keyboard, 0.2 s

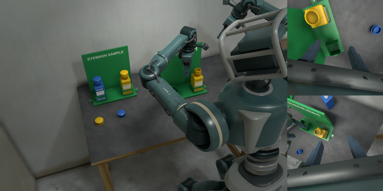R 359 663 1189, -35 90 26, 61 1 79, 60. L 180 811 1096, 4 100 -1, -25 0 -97, 68. Base. Camera 997, -4 66 75, 100 6 0

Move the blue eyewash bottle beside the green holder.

R> a24 f10 w39 q7 j1 L> a37 s27 q8 l1
